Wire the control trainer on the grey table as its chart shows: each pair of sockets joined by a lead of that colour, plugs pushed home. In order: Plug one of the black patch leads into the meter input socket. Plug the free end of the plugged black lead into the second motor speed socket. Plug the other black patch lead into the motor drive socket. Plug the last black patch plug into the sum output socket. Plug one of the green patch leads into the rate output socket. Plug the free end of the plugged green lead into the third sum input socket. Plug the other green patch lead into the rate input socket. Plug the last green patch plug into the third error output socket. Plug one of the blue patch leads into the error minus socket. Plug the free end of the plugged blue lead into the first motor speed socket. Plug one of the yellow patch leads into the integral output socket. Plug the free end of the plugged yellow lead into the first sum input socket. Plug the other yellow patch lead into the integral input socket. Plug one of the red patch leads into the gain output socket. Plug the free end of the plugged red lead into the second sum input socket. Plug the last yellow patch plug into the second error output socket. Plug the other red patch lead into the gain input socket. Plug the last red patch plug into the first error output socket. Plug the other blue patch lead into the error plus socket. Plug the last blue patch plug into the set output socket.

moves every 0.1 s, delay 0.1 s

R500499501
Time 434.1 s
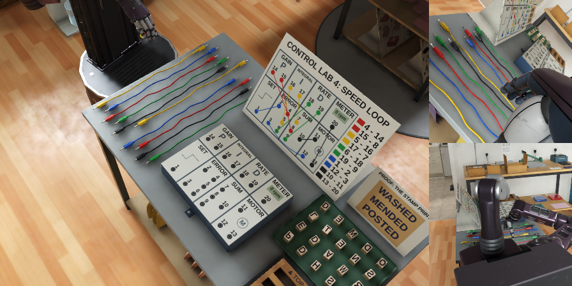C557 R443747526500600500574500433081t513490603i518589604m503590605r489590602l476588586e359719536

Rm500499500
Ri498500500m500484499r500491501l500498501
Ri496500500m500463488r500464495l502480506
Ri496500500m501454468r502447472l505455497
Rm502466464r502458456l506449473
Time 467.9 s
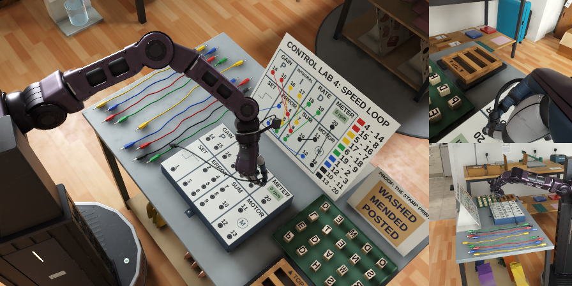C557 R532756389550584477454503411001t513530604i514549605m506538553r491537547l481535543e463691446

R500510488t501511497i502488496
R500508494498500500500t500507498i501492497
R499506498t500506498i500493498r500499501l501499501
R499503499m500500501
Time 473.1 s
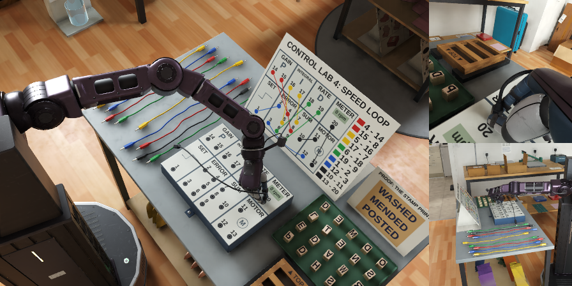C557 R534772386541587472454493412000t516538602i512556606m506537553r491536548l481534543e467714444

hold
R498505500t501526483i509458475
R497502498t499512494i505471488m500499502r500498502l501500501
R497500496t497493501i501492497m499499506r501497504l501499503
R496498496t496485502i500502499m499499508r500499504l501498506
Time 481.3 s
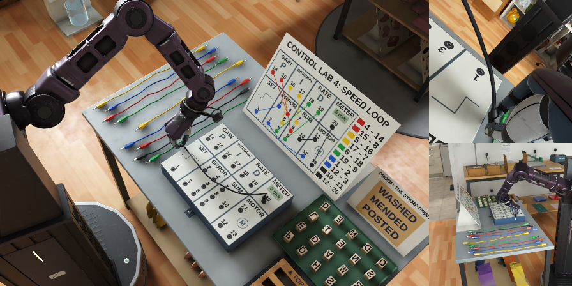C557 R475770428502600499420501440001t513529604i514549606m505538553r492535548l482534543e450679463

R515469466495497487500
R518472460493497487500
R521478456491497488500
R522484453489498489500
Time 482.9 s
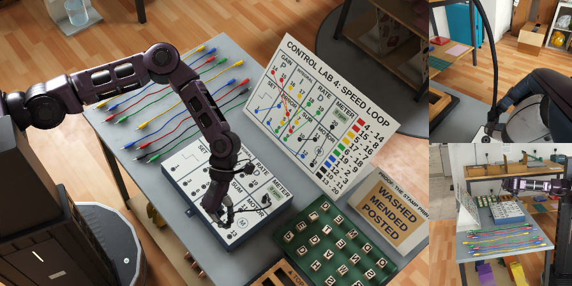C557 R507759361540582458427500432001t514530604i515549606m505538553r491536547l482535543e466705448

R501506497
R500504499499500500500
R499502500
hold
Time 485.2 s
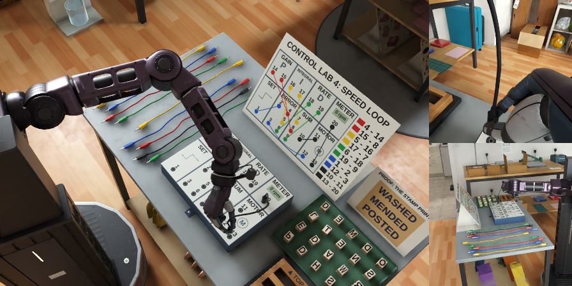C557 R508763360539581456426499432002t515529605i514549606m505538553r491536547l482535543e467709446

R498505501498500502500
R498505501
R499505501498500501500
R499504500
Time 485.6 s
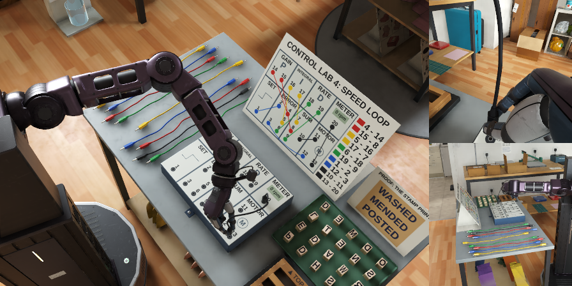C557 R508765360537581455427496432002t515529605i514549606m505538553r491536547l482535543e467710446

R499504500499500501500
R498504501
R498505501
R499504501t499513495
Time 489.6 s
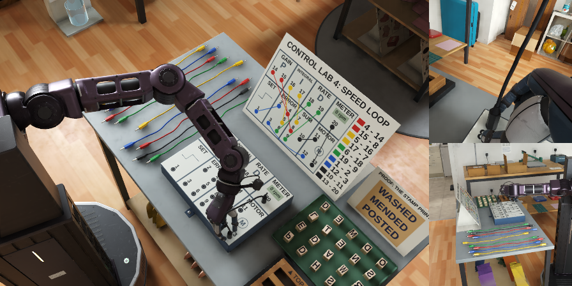C557 R508772360528587461426493433014t513520604i513558605m505536560r491534552l482533547e468717442

R494474513506500496500t500501500i500499500m500500502r500500502l500500501
R493464525512503493500m500500501r500500502l501500501e494473519
R496463539517506491500l501500501
R502472552521509491500
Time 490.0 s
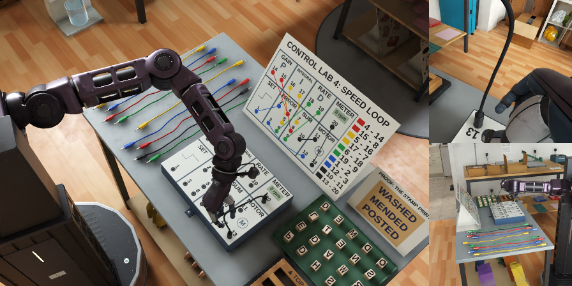C557 R507759370536589473424511436013t513521604i513557605m505536562r491534554l482533549e465706449

R506483561523512491500r500499501l500500501
R507492566523514492500
R504497567523516495500
R499499569524517497500e489470505
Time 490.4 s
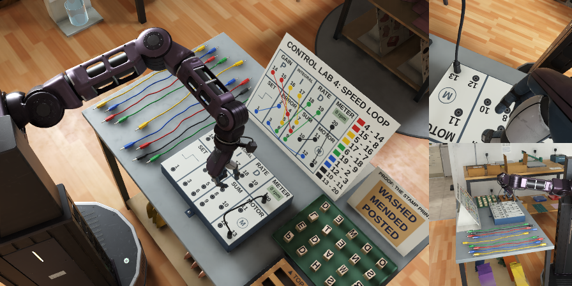C557 R510754393543590491418535455013t513521604i513557605m505536562r491534555l482533550e462698454

R493499568524518500500e488460498
R487497566524519502500e488454490
R482497563523519505500e489456482
R478497564524518508500e490459475
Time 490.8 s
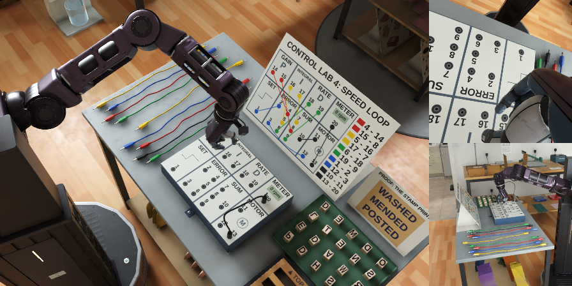C557 R508754421544589509411545490013t513521604i513557605m505536562r491534555l482533550e457683455

R477497564525518510500e494465467
R478496565526517511500e498472462
R483498565526518509500e502485468
R490501566527519506500e505496477
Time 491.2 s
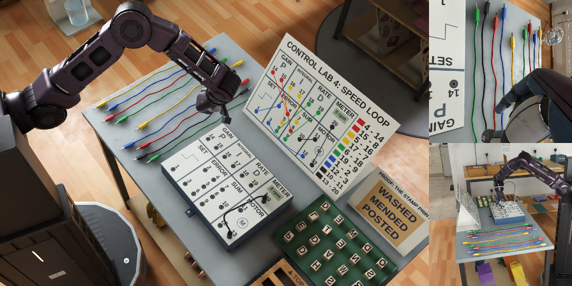C557 R500753448538587531409530527013t513521604i513557605m505536562r491533555l482533550e453668443

R502505565527519503500e511508484
R517509561525519501500e518520488
R531515554522517500500e523533494
R541521545517514499500
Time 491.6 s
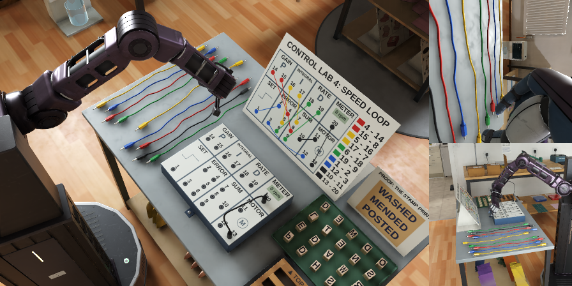C557 R506756477548573550421510561013t513521604i513557605m505536562r491533555l482533550e459673436

R543528535512510499500
R538535526508507499500
R526534518e511553516
R514526511e504539515
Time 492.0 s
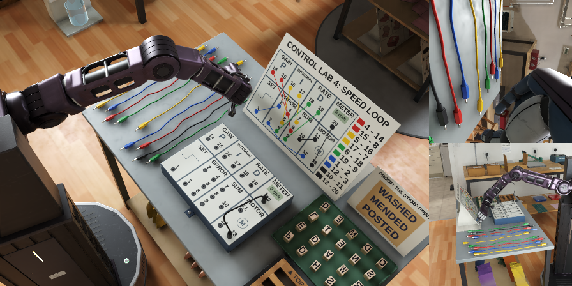C557 R522767487553567553428503569013t513521604i513557605m505536562r491533555l482533550e466690438

R505516505
hold
hold
hold
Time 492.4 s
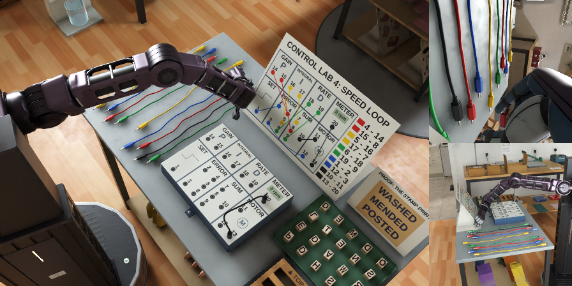C557 R524773489554566553428504569013t513521604i513557605m505536562r491533555l482533550e467700442

hold
hold
hold
R499500499
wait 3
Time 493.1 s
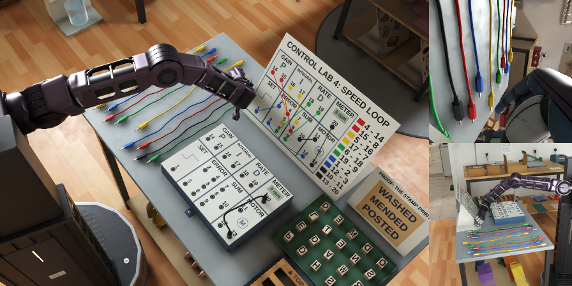C557 R524773489554566553428504569013t513521604i513557605m505536562r491533555l482533550e467701442

R498502502501505498500
R498505503501510495500
R498506504502517491500
R498508505503523488500
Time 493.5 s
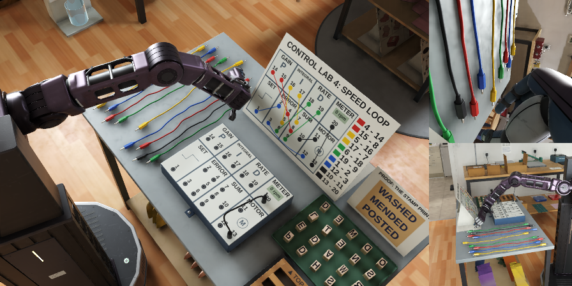C557 R525774490565561546438507578013t513521604i513557605m505536562r491533555l482533550e467697441

R497511506503525489500
R497514505502523493500
R498517504502514499500
R499519502503505504500
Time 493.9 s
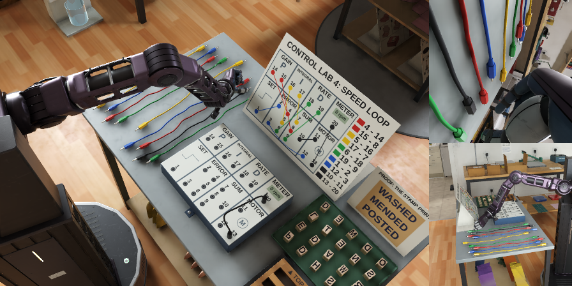C557 R525779491581552526464509593013t513521604i513557605m505536562r491533555l482533550e467696438

R500518501503498506500
R500516500501496505500
R499511500500497503500
R499507500
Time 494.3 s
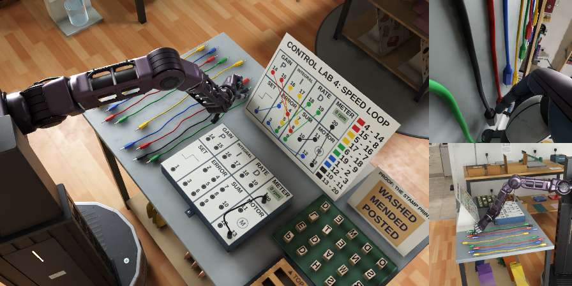C557 R525787491576557530462503592013t513521604i513557605m505536562r491533555l482533550e468704442

hold
hold
hold
Rt500505500i501495500
hold
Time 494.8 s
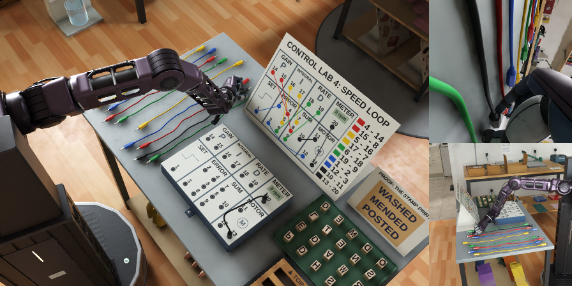C557 R525787491576557530462503592013t513522604i512557605m505536562r491533555l482533550e468705442

hold
Rt500504500i501494500
Rt500504500i501494500
Rt500504500i501493500
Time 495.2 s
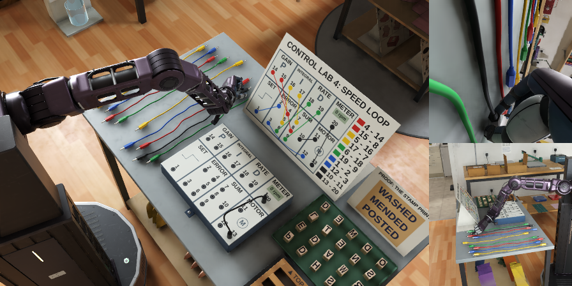C557 R525787492576557530462503592006t513527604i512555606m505536562r491533555l482533550e468705442

Rt500504500i501491499
Rt500502499i501493498
Rt500507497i502488496m500500499r500500499l501500499
Rt501513495i503483494m500500497r500500497l501500498
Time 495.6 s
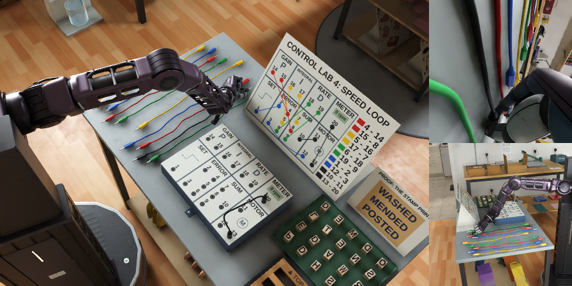C557 R525787492576557530462503592003t513529604i513553606m505536562r491533555l482533550e468705442

Rt501515495i503482494
Rt501513495i503482493m500500497l500500498
Rm500500497r500500498l500500498
Rr500500498
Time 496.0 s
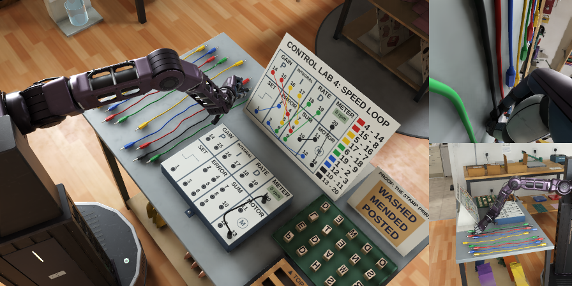C557 R525787492576557530462503592000t513532604i513552606m506537558r491533553l482533547e468705442

Ri503483494m500500497r500500498l500500498
R499501499
R498497499i503484494m500500498r500500498l500501498
R496492499498499500500
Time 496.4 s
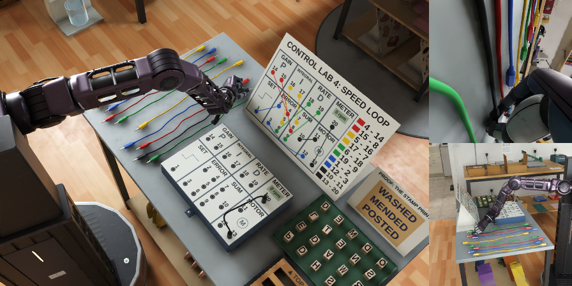C557 R525787491576558530462503592000t513531604i513551606m506537555r492533550l482534545e468704442

R494483497497498500500t500510497i502487495m500501498r500501498l500501498
R491476495496496500500t500505499i501491498
R487470493493494501500t500505499i501493498
R483467491491492503500t500507498m500500501r500502500l501500501
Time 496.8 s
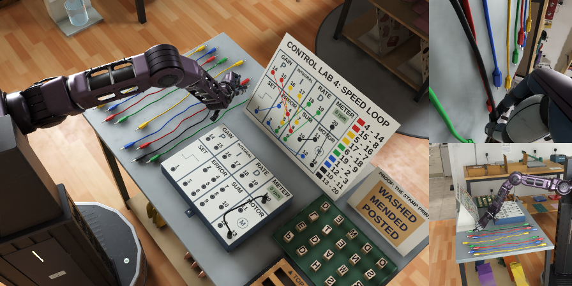C557 R523780490575559530458507590002t513529604i513550606m506538553r492534548l482535543e467697439

R479463487488489503500t500509497i501492497
R477461484485487503500t500510497i501490497
R477462481483485504500t500511496i502489496m500500499r500501499l500500499
R476466479481484505500t500512496i502487496
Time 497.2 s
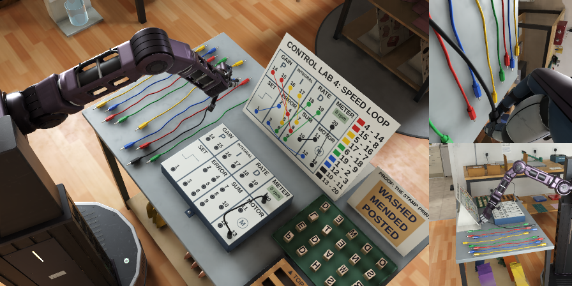C557 R514765484568567530444521580002t513530604i513551606m506537554r492536548l482535544e463680434

R478472476480484505500t501513495i503486495
R482477475480484504500
R488483473480483504500i502486495
R493487472480484504500
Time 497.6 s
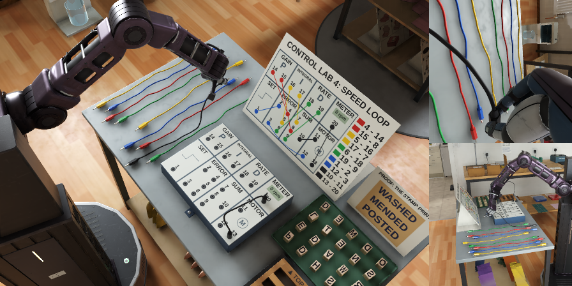C557 R506754475557578524426536557001t514531604i514550606m506537553r492536547l482535543e452666442

R498491471480484503500
R501494470480485502500e497508519
R505497469481485501500e501511516
R508499468482485500500e504513512
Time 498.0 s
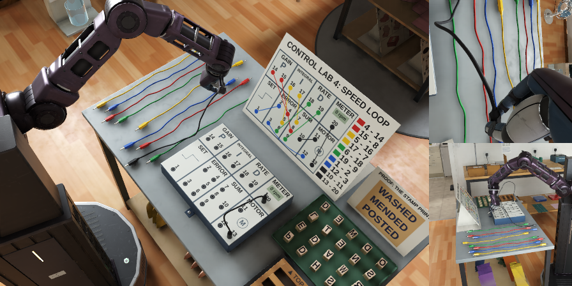C557 R505751462549586514415544528001t514531604i513550606m506537553r492536547l482535543e448666449

R510500467482485499500
R511501466482485498500
R512502464483485498500
R512503463483485497500
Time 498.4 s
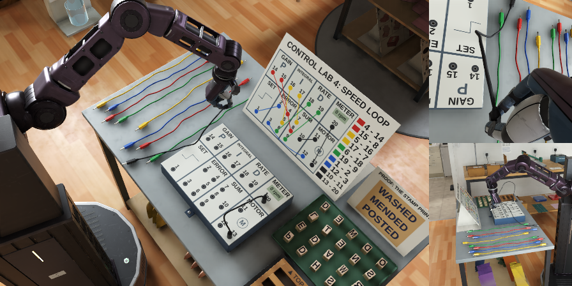C557 R509752448548587502413548497001t514531604i513550606m506537553r492536547l482535543e450670453

R512504461484485497500
R512503459484485497500
R512503456483485498500
R511502454482485499500
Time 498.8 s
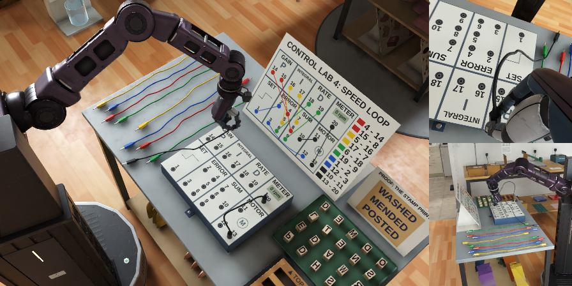C557 R515753431551586493418547467001t514531604i513550606m506537553r492536547l482535543e452674454

R509502451482485501500
R507501448481486502500
R504502447481488503500e510520501
R502504447482489503500e511523500
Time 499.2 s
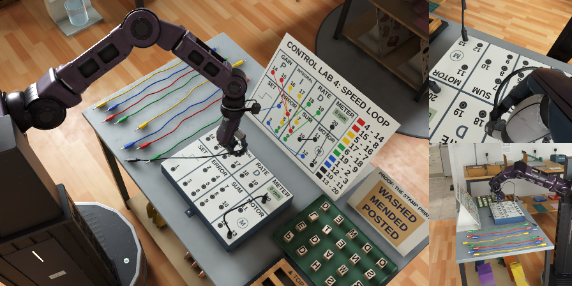C557 R518754410551584482427532440001t514531604i513550606m506537553r492536547l482535543e456680454

R500506450484491504500
R499508454485493504500
R498510461487496504500
R497512468489498504500
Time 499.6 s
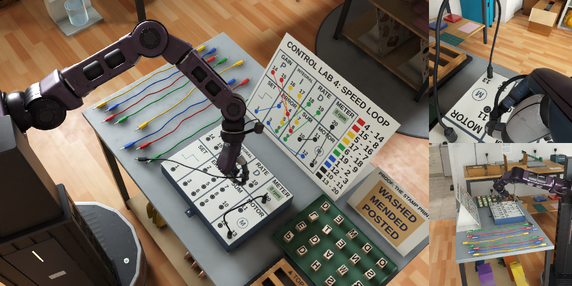C557 R518757389549582470433513426001t514531604i513550606m506537553r492536547l482535543e460688453

R497512476492500503500
R497511483495501502500t499508498i502489497
R497509490497501502500t499504499i501493498
R497508496498501501500t499505499m500500501r500499501l500500501
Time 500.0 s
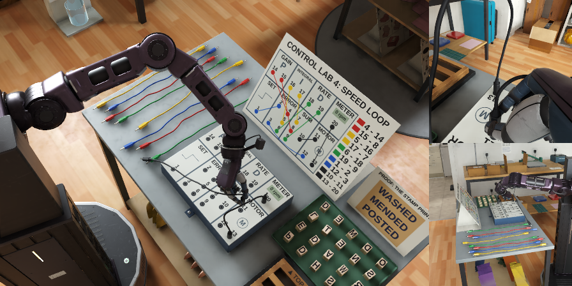C557 R517762380545581462433502426001t514530604i513550606m506537553r492536547l482535543e463697450

R498505498498501501500i501492497m500500502
R499503500
R499501500
hold
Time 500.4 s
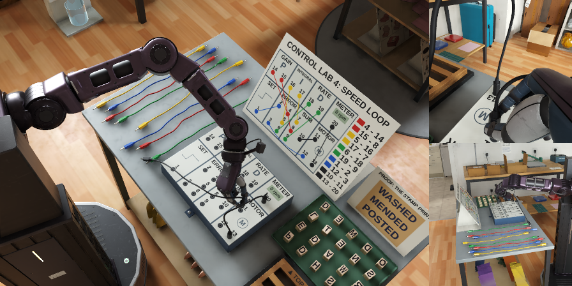C557 R517764379543581460433500426002t514529605i513550605m506537555r492535548l482535544e464700450

hold
hold
hold
hold
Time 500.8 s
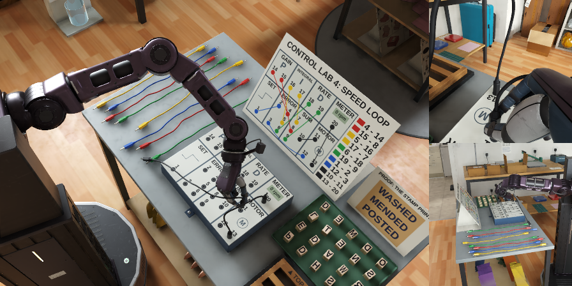C557 R517765379543581460432500426002t514529605i513550605m506537555r492535548l482535544e464700450

hold
R498500501501500500500
R498501500502500501500
R497503500502500501500
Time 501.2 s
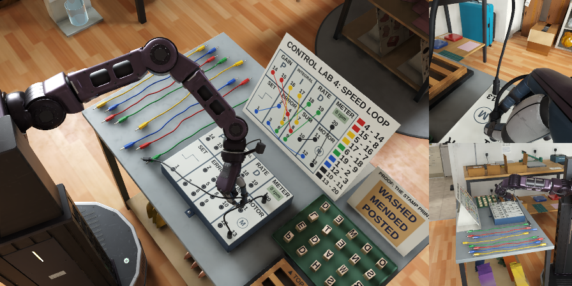C557 R517765379543581461432500426002t514529605i513550605m506537555r492535548l482535544e464700450

R497504500502500501500
R497505500
R498505500501500500500
R499504500
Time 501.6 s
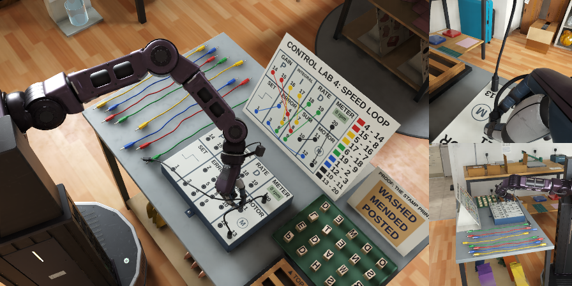C557 R516767379542583463432501426002t514529605i513550605m506537555r492535548l482535544e465701449

R499503500
R498502501
R498502501
Rt499507498i501492498r500500501l501500501
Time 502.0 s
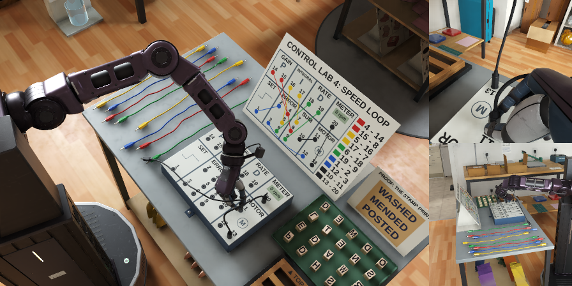C557 R516768379542583463432502426002t514529605i513550605m506537555r492535548l482535544e465702449

Rt500509497i502491497
Rt500510497i502489497m500500499r500500499l500500499
Rt501515494i503484494l500500499
R499500500501500502500t502527487i505473486r499500500
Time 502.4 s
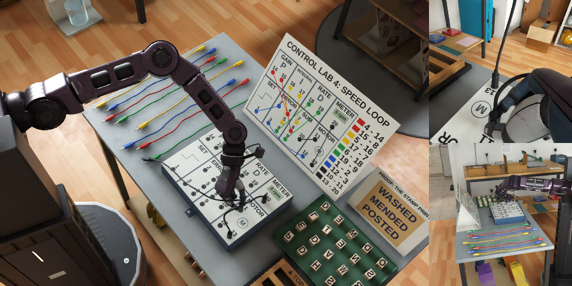C557 R516768379542583463432502426001t514529604i514549606m506537554r492535548l482535544e465702449

R500501500503500503500t505538476i508463474
R500502500504500504500t504534480i507465478r500501499
R500503501504500504500t503529485i506470483m500500499
R501506502503500503500t503532482i507466479l500501499
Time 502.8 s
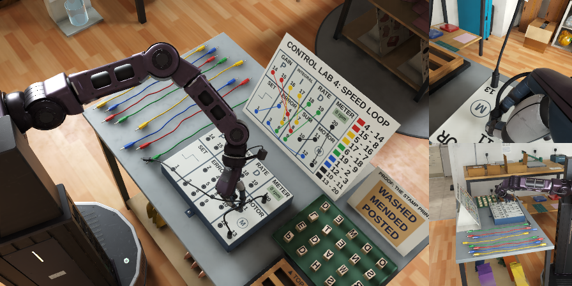C557 R517769378538586466432502426000t514531604i513549605m506537554r491536548l482535544e466703448

R502509503t504536478i508463475
R502510503t505538476i509462473e501512500
R501511504e501513501
R501513503t505536477
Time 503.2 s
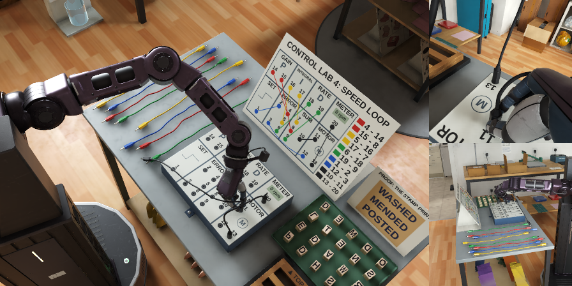C557 R517770379537587467432501426000t514533604i514550606m506537553r492536547l482536543e466706447

R501514503
hold
R500507502
hold
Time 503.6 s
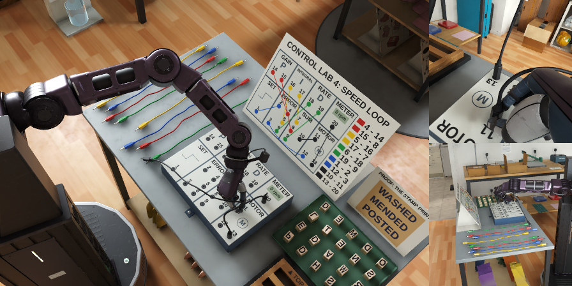C557 R517772379537587467432501426000t514535603i513553606m506537553r492536547l482536543e466708447

hold
R499505500t504532479i509459473
R498503499t502522488i506468484m500500502r500500501l500500501
R497501498t499502499i501489496m499499506r500499503l501498504
R496500497t498488501i499503499m499499508r500498505l501497505
